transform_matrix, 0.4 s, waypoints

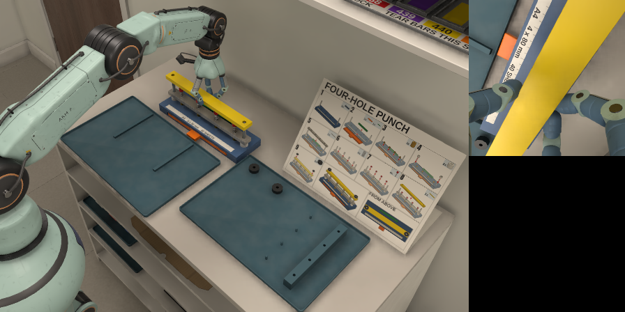R 670 86 124, -7 -2 -100, 100 -2 -6, 27, tips 0 -35 147, 10 11 142, -9 11 142. Base. Camera -128 -815 1125, 49 48 -73, 70 -71 0
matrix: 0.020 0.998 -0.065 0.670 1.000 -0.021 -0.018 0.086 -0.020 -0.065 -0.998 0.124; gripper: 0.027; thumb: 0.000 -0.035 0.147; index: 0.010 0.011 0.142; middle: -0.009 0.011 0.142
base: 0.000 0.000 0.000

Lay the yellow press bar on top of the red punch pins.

matrix: 0.020 0.998 -0.065 0.669 1.000 -0.021 -0.018 0.086 -0.020 -0.065 -0.998 0.115; gripper: 0.012; thumb: 0.000 -0.012 0.138; index: 0.005 -0.001 0.137; middle: -0.003 -0.006 0.135
